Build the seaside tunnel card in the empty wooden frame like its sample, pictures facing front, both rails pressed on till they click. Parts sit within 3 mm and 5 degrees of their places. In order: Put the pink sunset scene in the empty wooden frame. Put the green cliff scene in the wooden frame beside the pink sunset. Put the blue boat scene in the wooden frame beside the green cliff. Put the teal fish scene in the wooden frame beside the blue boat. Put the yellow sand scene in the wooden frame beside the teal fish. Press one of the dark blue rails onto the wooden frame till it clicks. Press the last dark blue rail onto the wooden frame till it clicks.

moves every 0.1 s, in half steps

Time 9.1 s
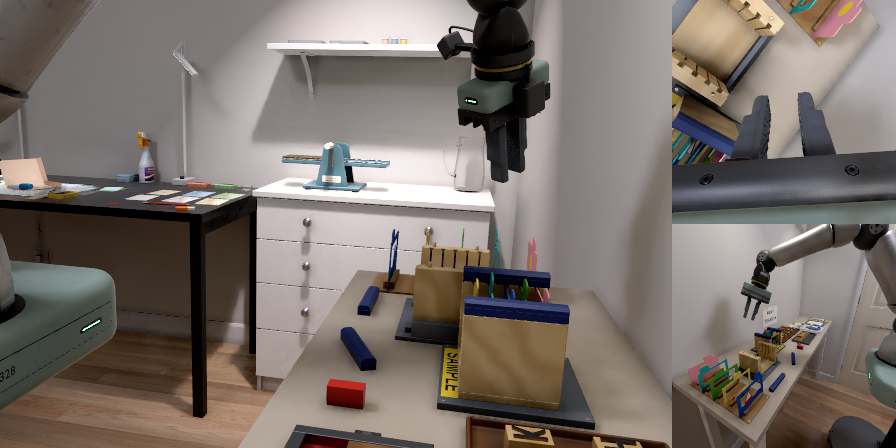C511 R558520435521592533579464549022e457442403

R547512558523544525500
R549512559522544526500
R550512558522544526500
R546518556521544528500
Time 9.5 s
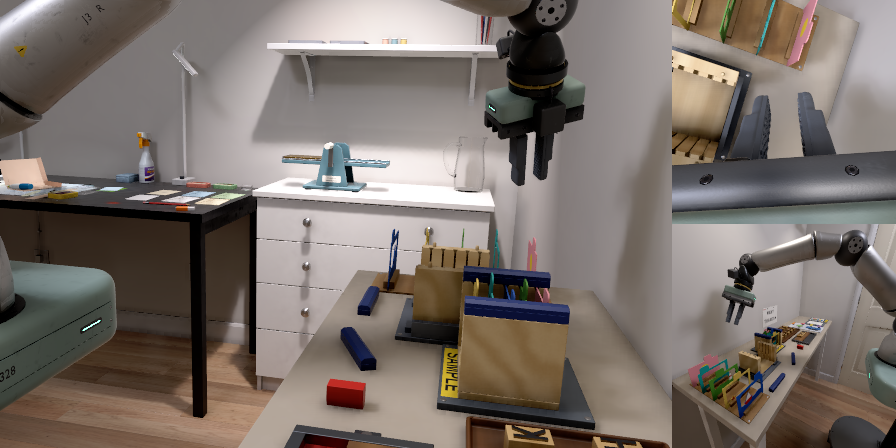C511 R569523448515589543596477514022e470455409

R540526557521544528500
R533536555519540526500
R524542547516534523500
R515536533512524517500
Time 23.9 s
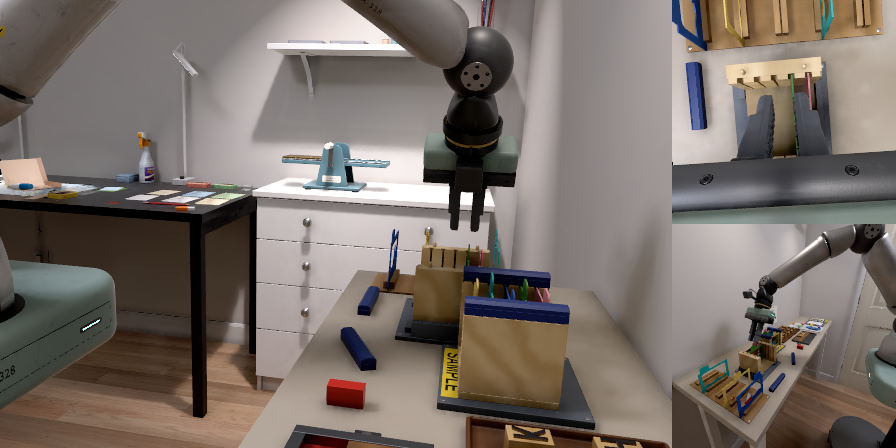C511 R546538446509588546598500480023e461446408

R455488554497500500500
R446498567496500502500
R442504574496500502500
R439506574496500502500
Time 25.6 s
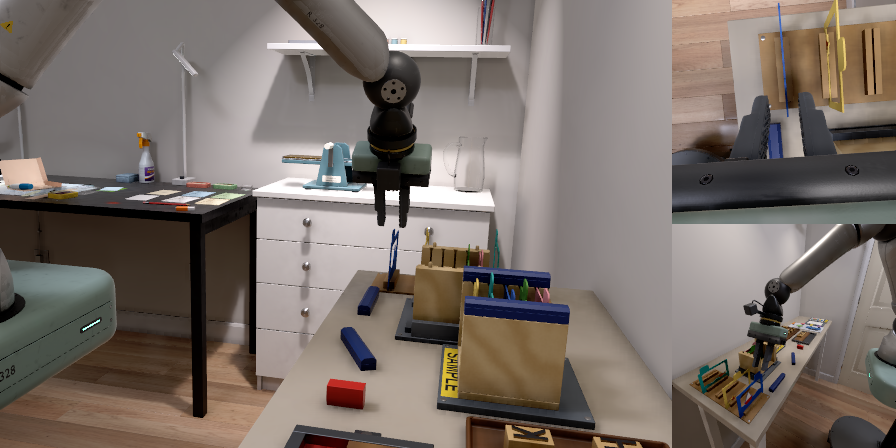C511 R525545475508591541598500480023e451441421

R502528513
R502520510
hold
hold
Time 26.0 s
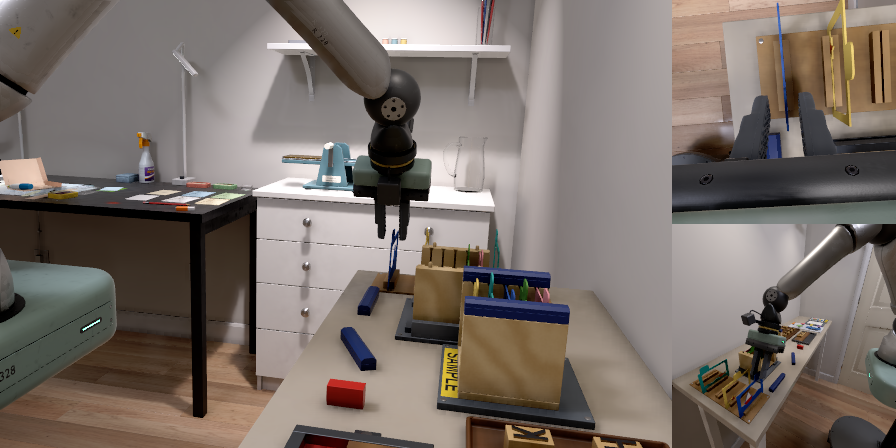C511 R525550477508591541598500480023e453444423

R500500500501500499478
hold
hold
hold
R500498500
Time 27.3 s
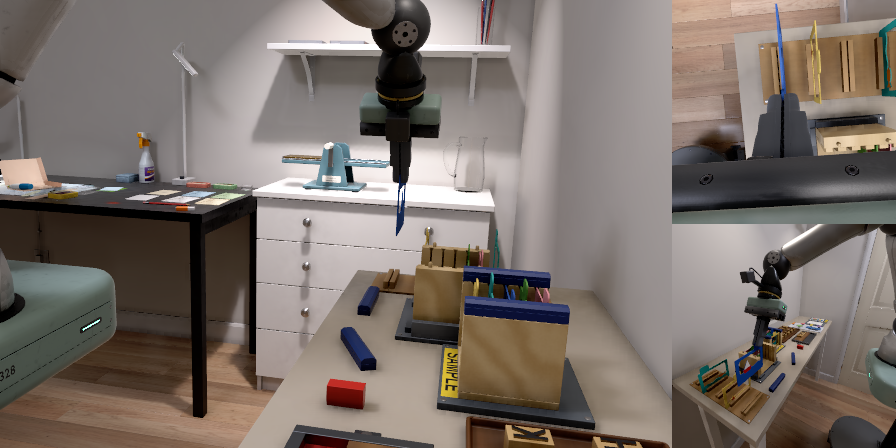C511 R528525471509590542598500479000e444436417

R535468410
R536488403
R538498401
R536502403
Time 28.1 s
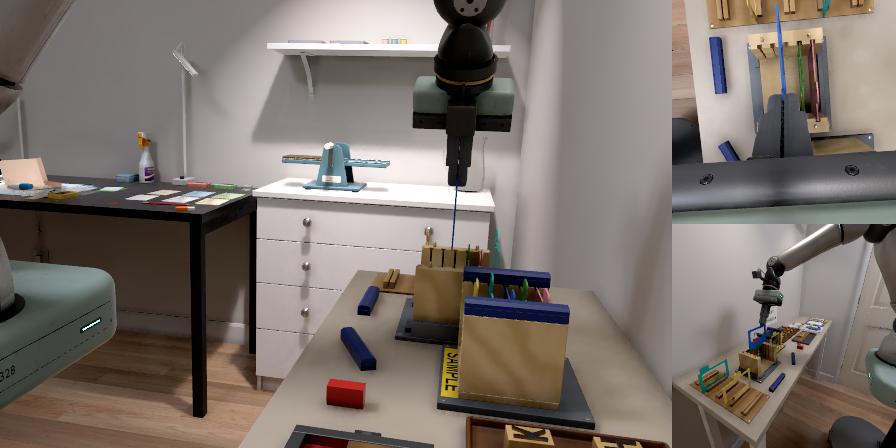C511 R541522435509590542598500480000e451438405

R504512493
hold
hold
hold
hold
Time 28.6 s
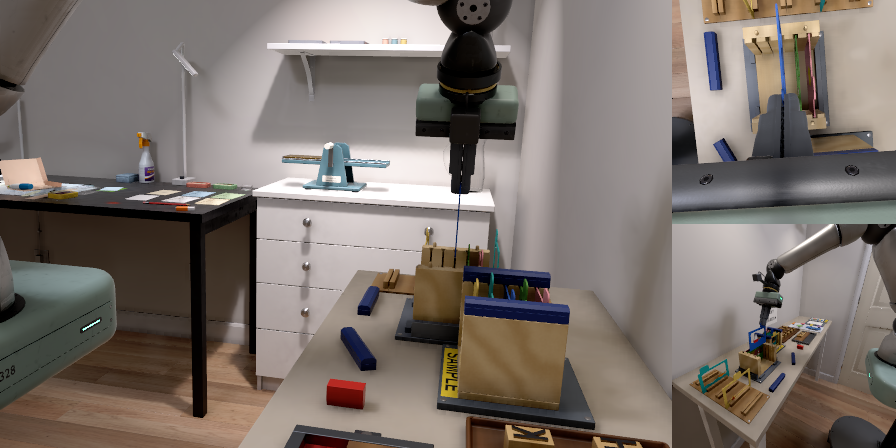C511 R542525433509590542598500480000e452439405

R500510500
R501520499499500499500
R501528499
R500534500
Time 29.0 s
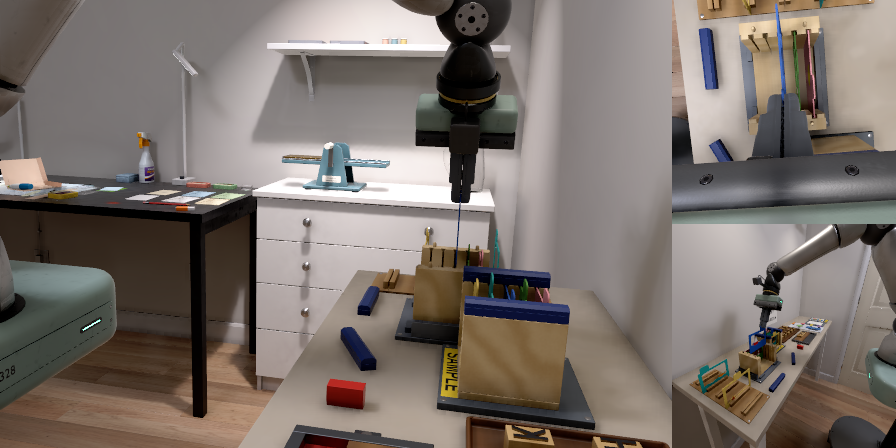C511 R542527433509591541598499480000e453439405

R500548500
R500560500
R499564499
R500560500
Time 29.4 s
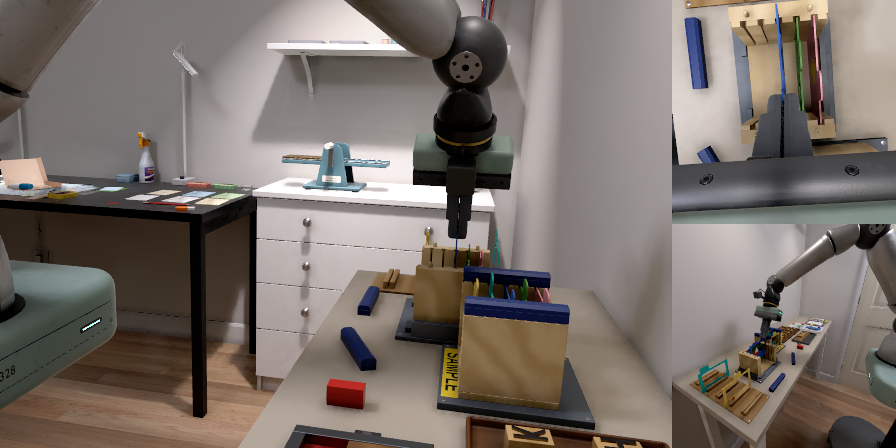C511 R542539433509591541598499480000e457443405

R500544500
R500526500
R500510500
R500504500
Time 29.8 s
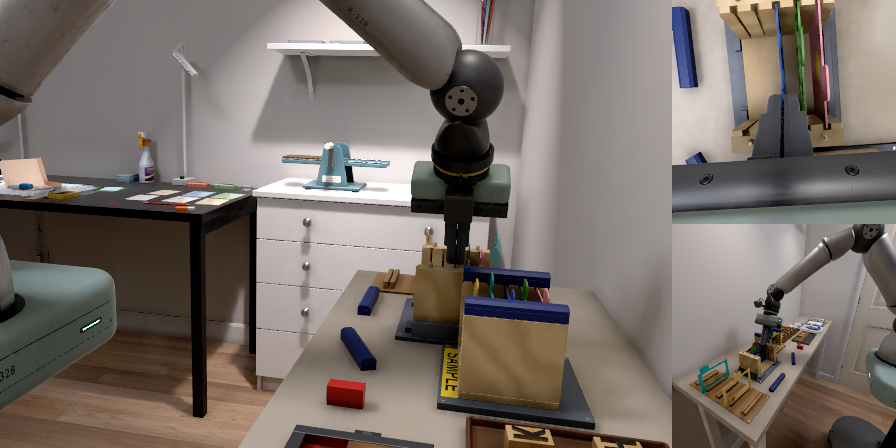C511 R542547433509591541598499480000e460445405

hold
hold
R500500500500500500510
hold
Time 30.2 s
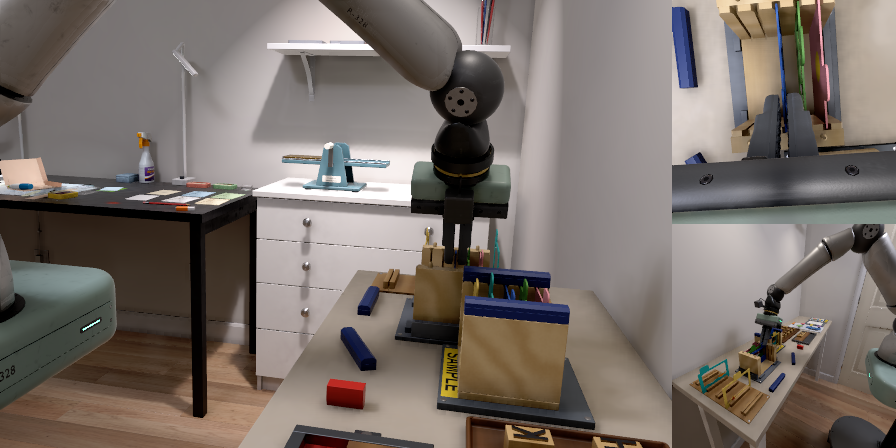C511 R542547433509590542598499480011e460445405

hold
hold
R500494500
R500484500
R502470504
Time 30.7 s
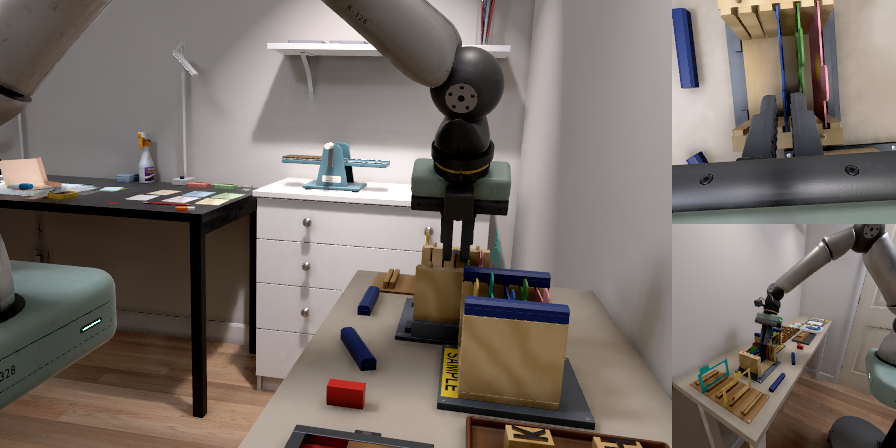C511 R542546433509591541598499480011e459444405

R506456511
R515456525501500501512
R527472544503498500500
R538490565504498498500
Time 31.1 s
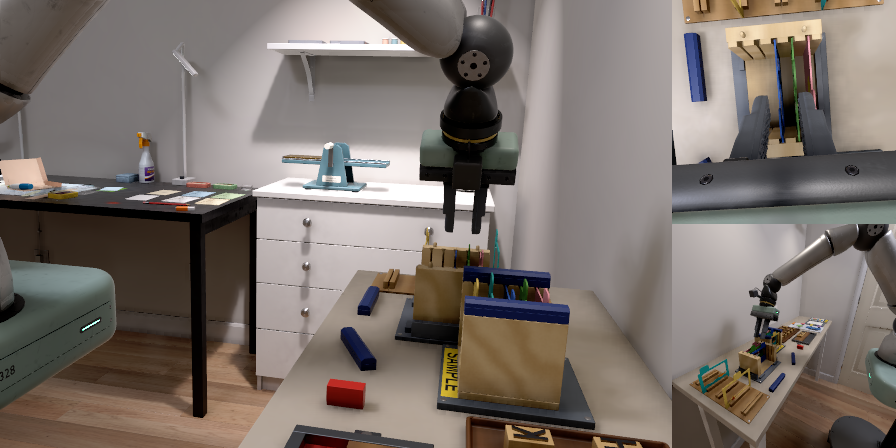C511 R545538438509590542598500480023e459444407

R545500581504500498500
R550504587506502500500
R550506587506500500500
R550504587504500498500
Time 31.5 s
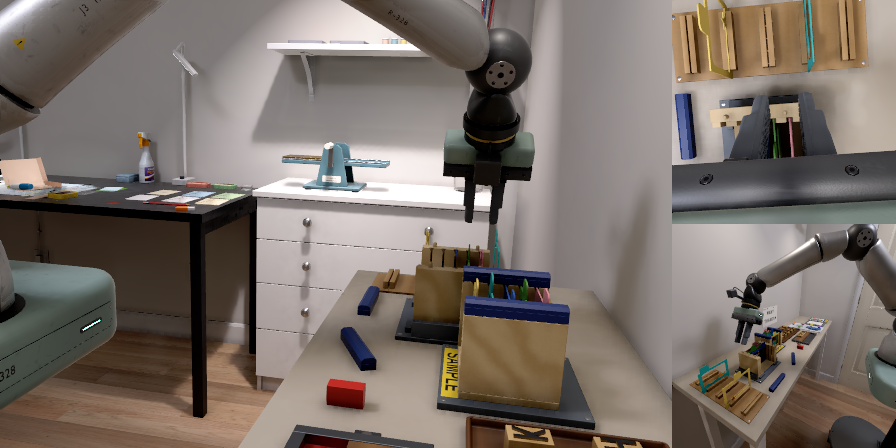C511 R554538455509589545598500480023e467454414

R551504586504500498500
R545506581506500500500
R541510571
R529514554504500498500
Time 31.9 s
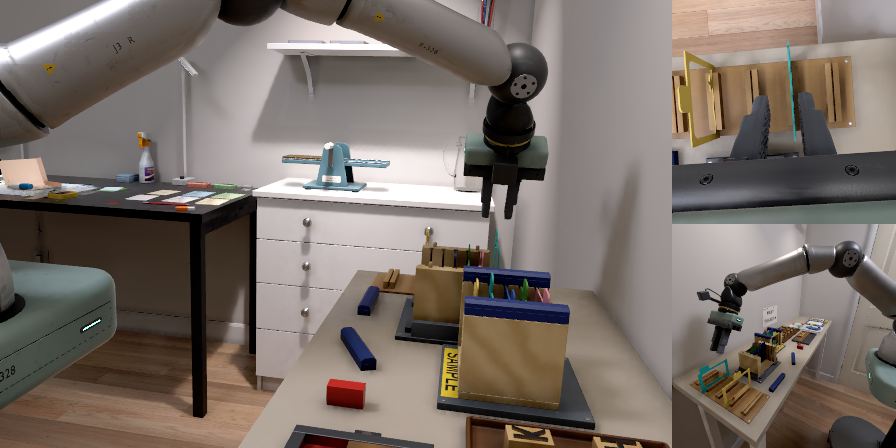C511 R566539474509587548598501480023e475468423

R515516533
R506510514
R502504504
hold
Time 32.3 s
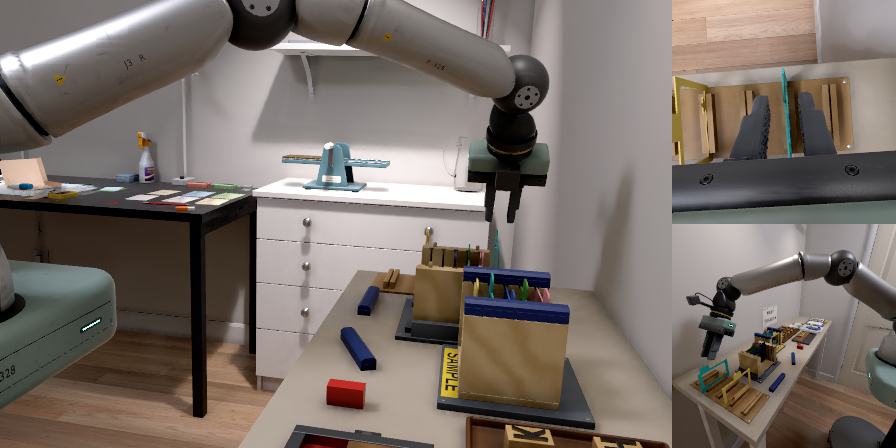C511 R568542479509587549598500480023e477472425

hold
hold
R502508504
R503516508
R503526514
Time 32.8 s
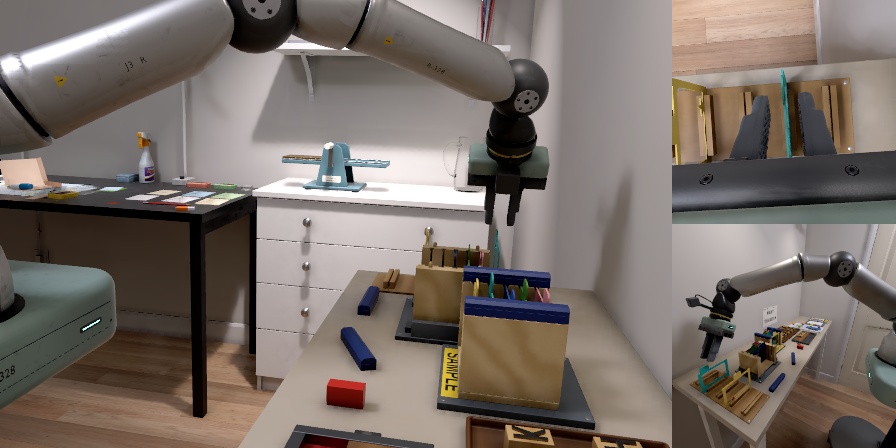C511 R568543480510587549598500480023e478473425

R503530517
R503528517
R502520513
R500508506
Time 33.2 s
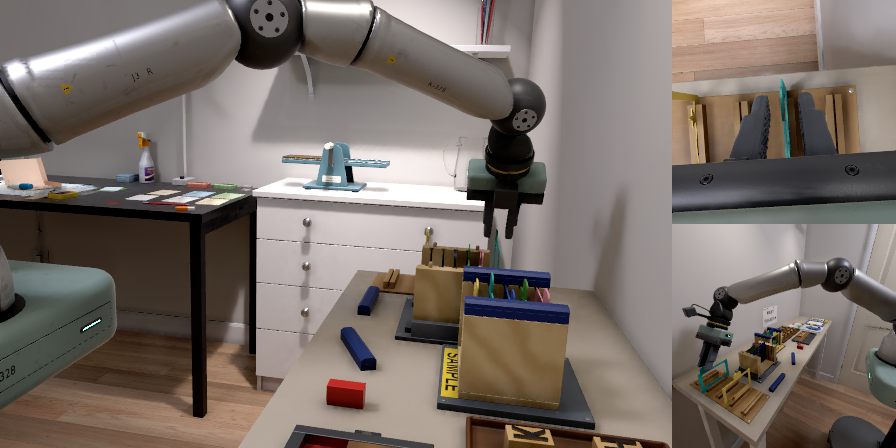C511 R569549483510587549598500480023e479477427

hold
hold
R500500500500502500478
hold
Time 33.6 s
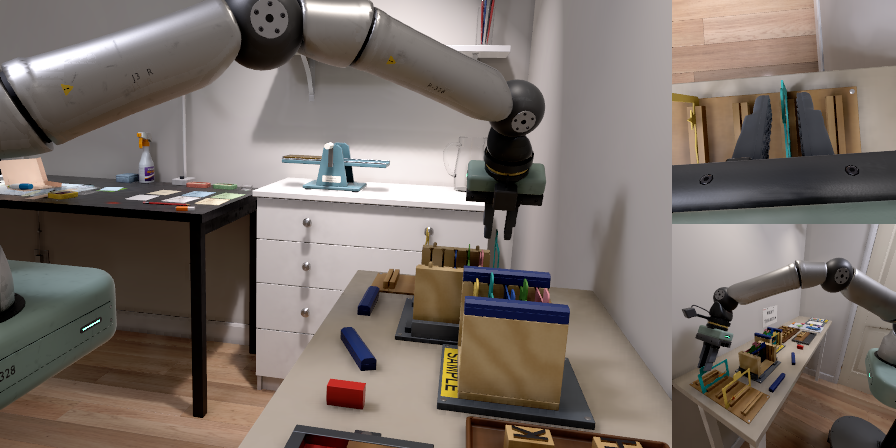C511 R569550483510587549598500480020e479477427

hold
hold
R500498500
R500488500
R500474500
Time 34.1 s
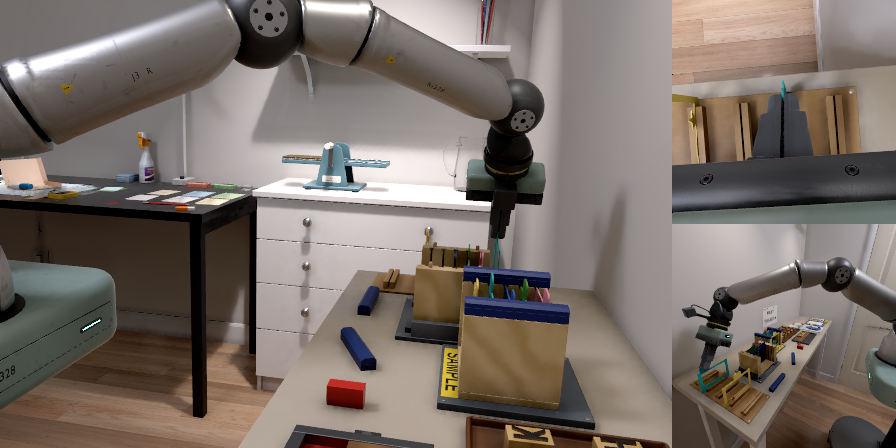C511 R569549483510587549598500479000e479477427

R500452500
R499432499
R493414490
R484408479
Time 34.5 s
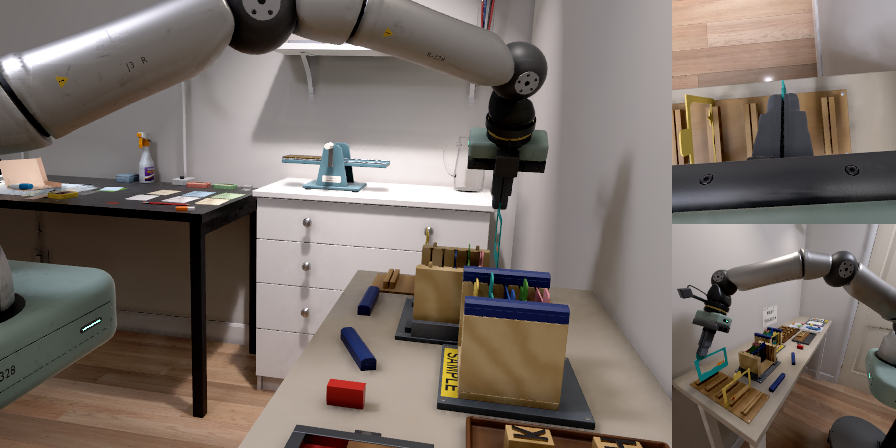C511 R568534483510586549598500479000e477472426

R469420460
R454440444
R442464430
R438486423
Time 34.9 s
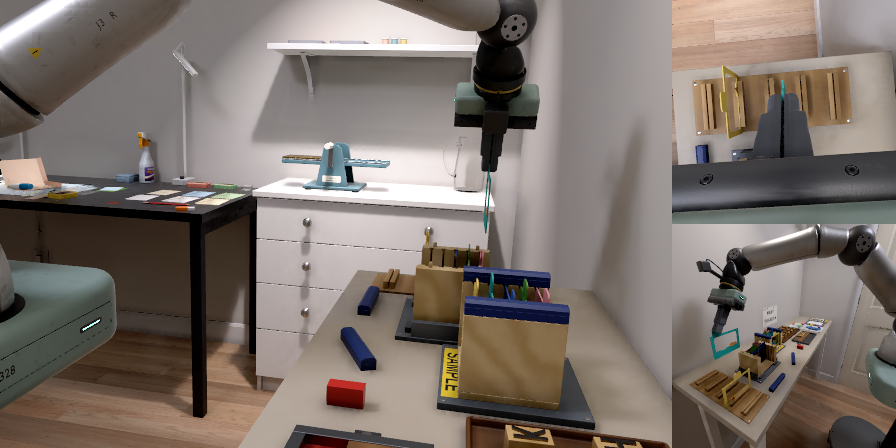C511 R559521471510586549598500479000e466454419

R436498419
R438502420
R444506428
R451514441e462468479
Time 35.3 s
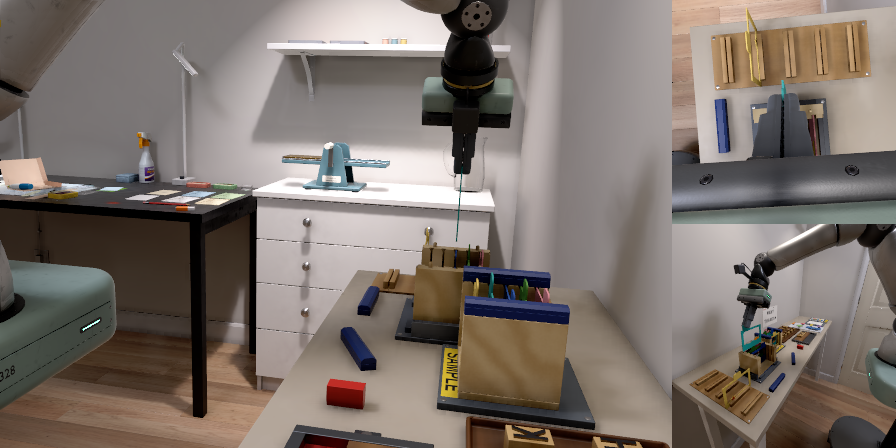C511 R545521454511586549598500479000e455441410

R469518463
R484518482
R496512493
hold
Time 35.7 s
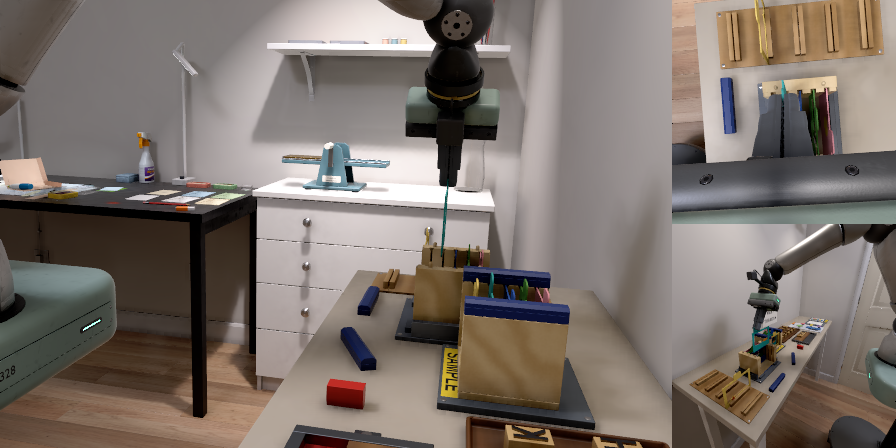C511 R541524449510586549598500479000e452439408

hold
R501510499
R500522497499500499500
R500528497
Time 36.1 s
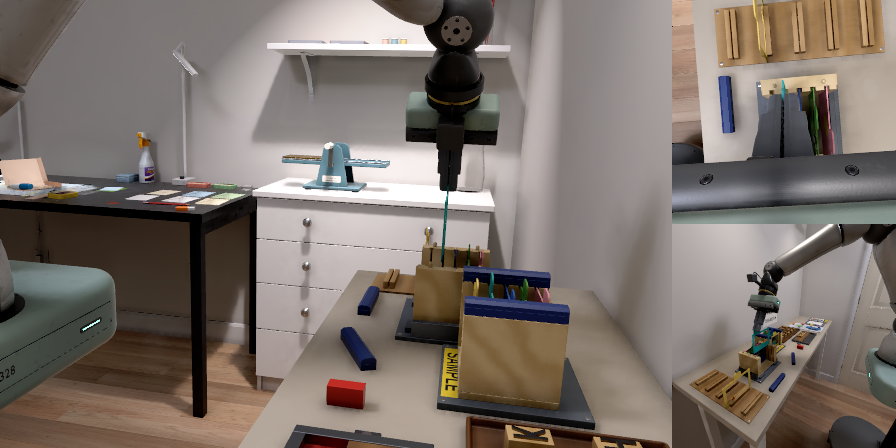C511 R541527448510587549598500479000e452439408

R500532500
R501548499
R500560500
R500564500
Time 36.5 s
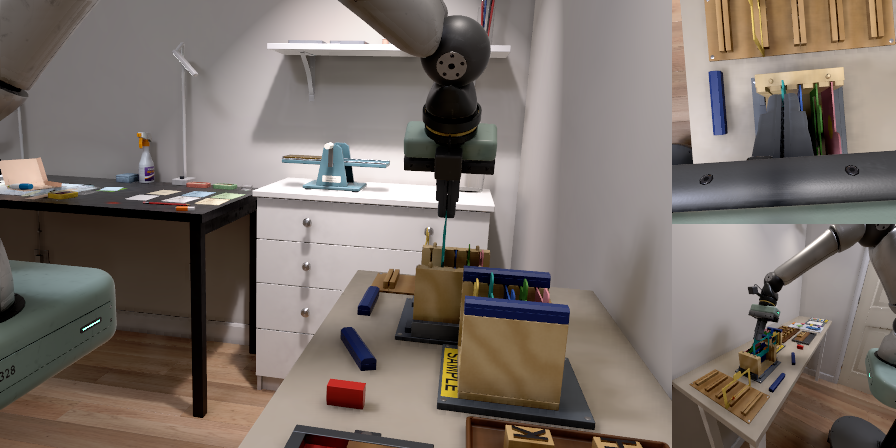C511 R541537448510587549598500480000e456442408

R500560500
R500544500
R500526500
R500512500
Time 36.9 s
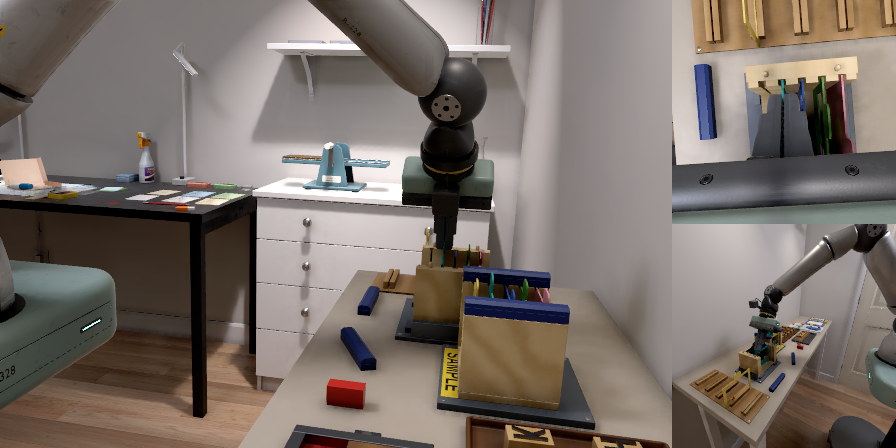C511 R541547448511587549598500480000e460445408

hold
hold
R500500500500500500510
hold
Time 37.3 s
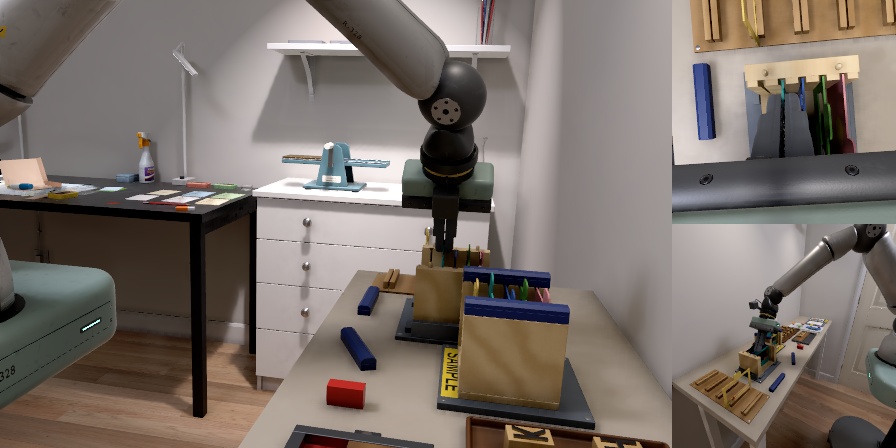C511 R541547448510587549598500480011e460445408

hold
hold
R500494500
R500486500
R500470503
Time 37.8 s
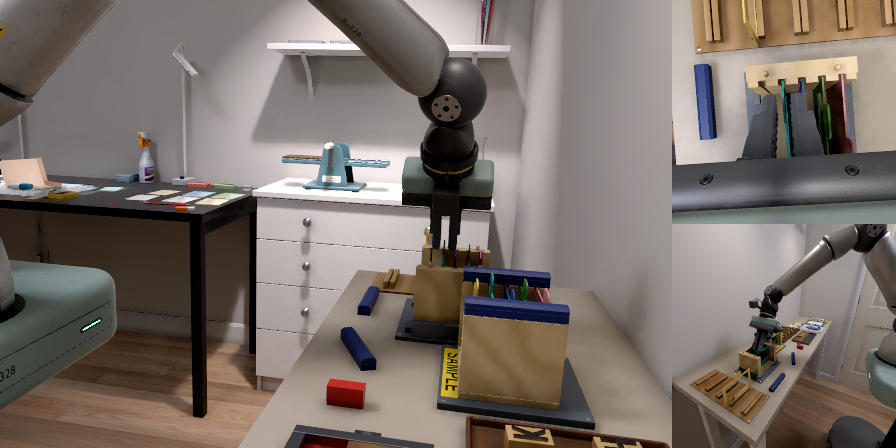C511 R541546448511587549598500480011e459445408

R499456510
R498458528500500500512
R498474552497500500500
R497492574496500502500
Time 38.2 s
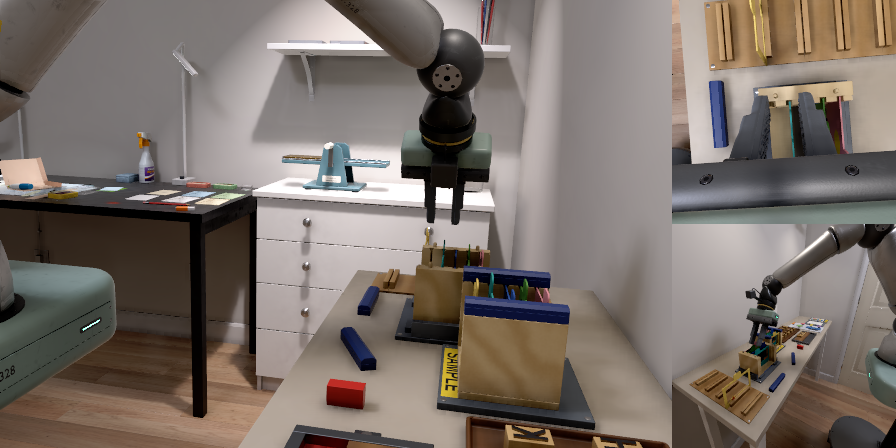C511 R541538452511587548598499479023e456443411

R495502591494500503500
R496508589493500502500
R497514579
R498516558497500500500
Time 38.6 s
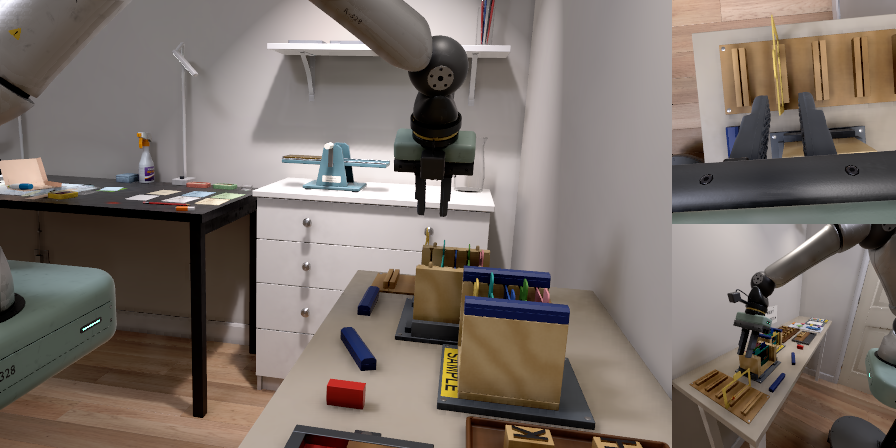C511 R540539473509589544598500480023e457446421

R498516534
R501514517
hold
hold
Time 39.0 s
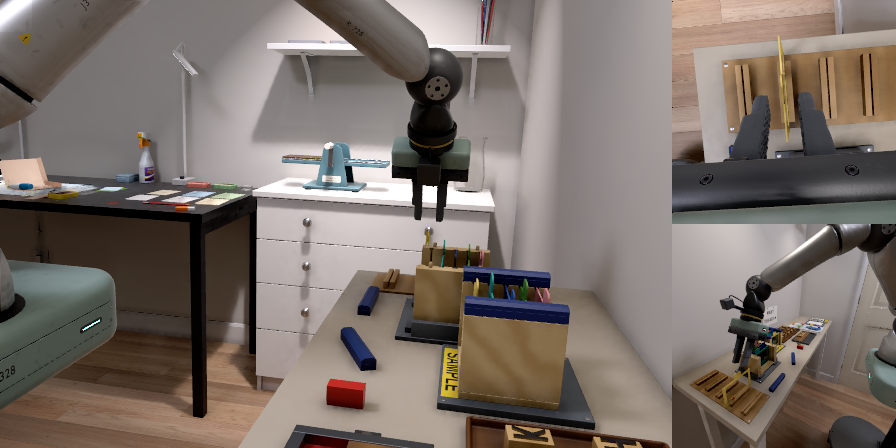C511 R540542478509590544598500480023e458448424

hold
hold
R500508503
R502516507
R502526513
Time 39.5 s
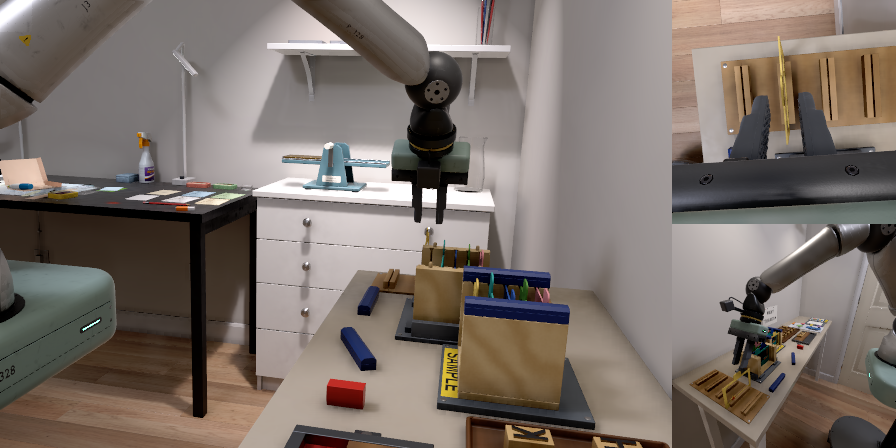C511 R540543478509589544598500480023e459449425

R503532517
R503528514
R503520508
R502508504
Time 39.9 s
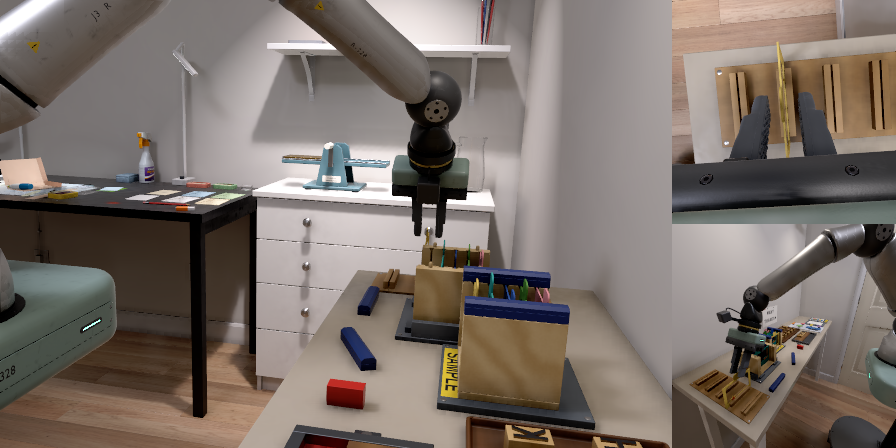C511 R540549481509589544598500480023e461452427

hold
hold
R500500500500500500478
hold
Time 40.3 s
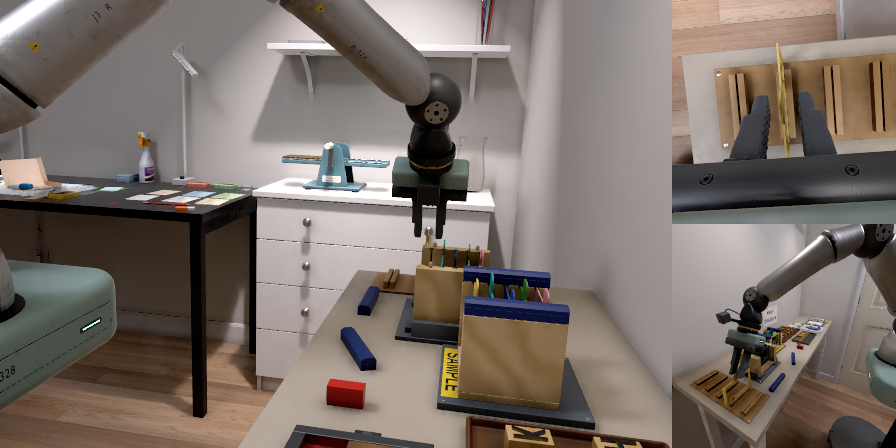C511 R540550482509589544598500480023e462453427

hold
hold
R499494499
R499486499
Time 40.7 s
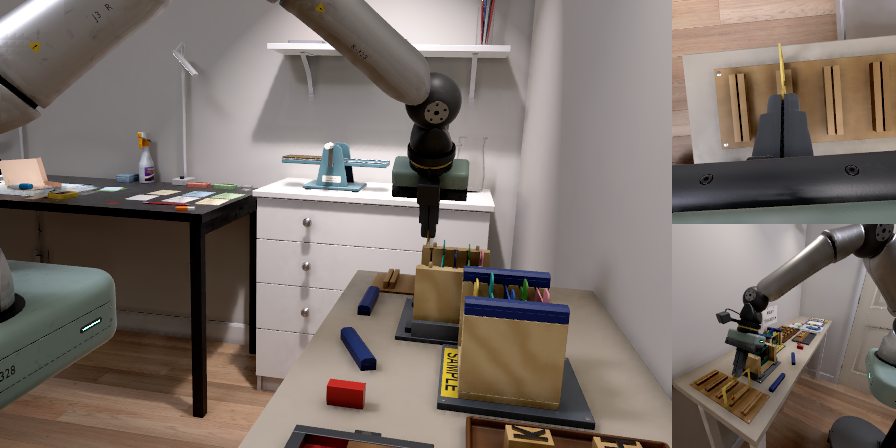C511 R540550482509589544598500480000e461452427

R500468500
R501446501
R498426496
R497414489
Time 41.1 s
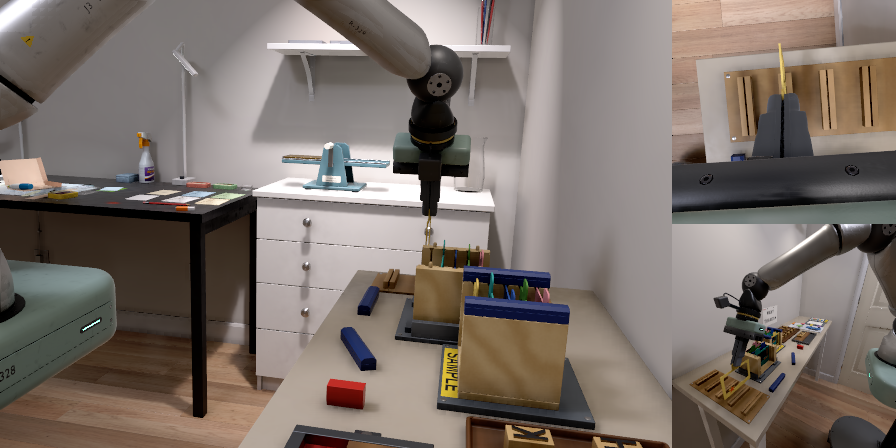C511 R540541482509590544598500480000e458448426

R496416472
R494426448
R492446427
R489470413
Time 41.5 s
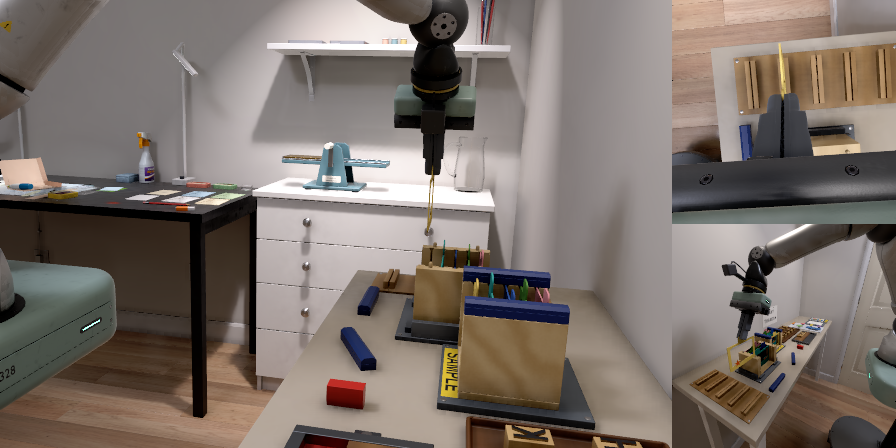C511 R539522471510589544598500479000e451441419

R488488404
R487498403
R487504411
R492512424
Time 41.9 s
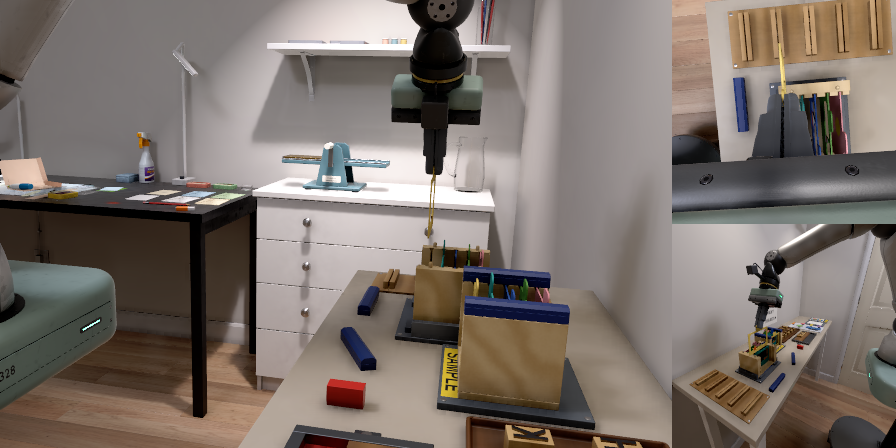C511 R536521450509589544598500480000e447436410

R494516445
R496518469
R498514487
R501508496
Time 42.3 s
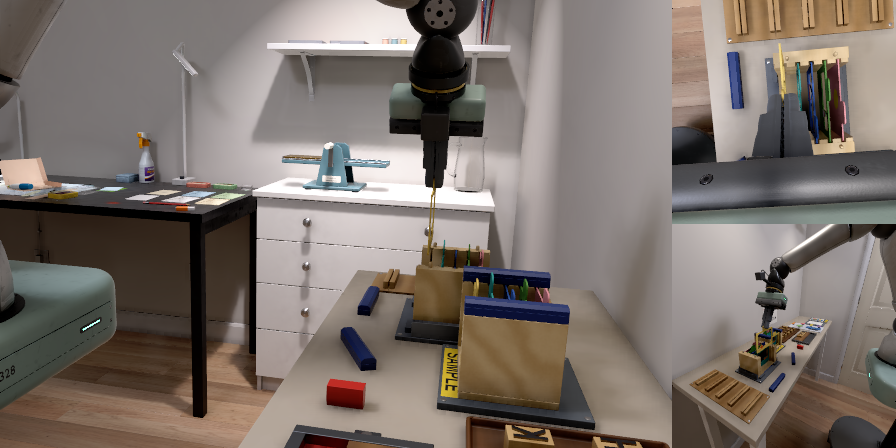C511 R535524442509589544598500480000e447436407

hold
hold
R500510500
R501520499
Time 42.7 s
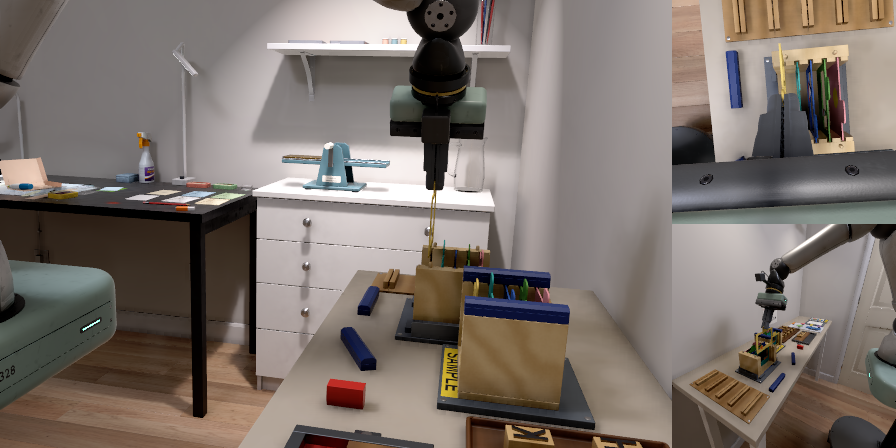C511 R535525442509589544598500480000e447436408

R500528500
R500534500
R500546500
R500560500
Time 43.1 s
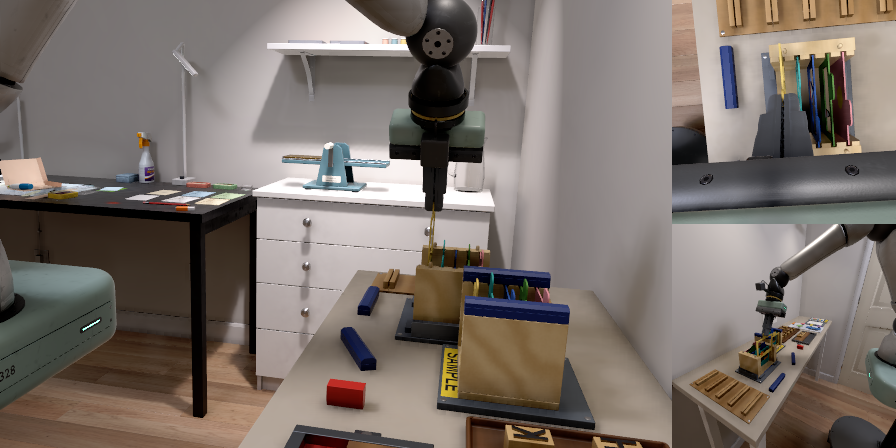C511 R535533442509589544598500480000e450438408

R500564500
R501560499
R500544500
R500526500
